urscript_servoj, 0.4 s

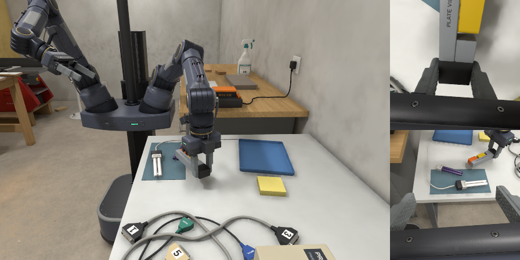R joints -19 15 -13 101 48 66 68, 435 -24 307, 3 86 -50, 99 4 13, 110. L joints 16 58 4 44 -26 72 24, 643 393 60, 4 3 -100, -54 84 1, 39. Torso joints 474. Camera 1281 384 479, -91 -2 -40, -2 100 1
servoj([-0.3365, 0.2701, -0.2344, 1.7631, 0.8421, 1.1437, 1.1835]) # right
rq_move(0) # right
servoj([0.2877, 1.0038, 0.0757, 0.7709, -0.4477, 1.2498, 0.4245]) # left
rq_move(164) # left
set_torso([0.474])

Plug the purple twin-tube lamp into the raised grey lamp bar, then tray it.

servoj([0.2827, 0.9617, 0.0128, 0.8398, -0.4070, 1.2190, 0.7105]) # left
rq_move(187) # left
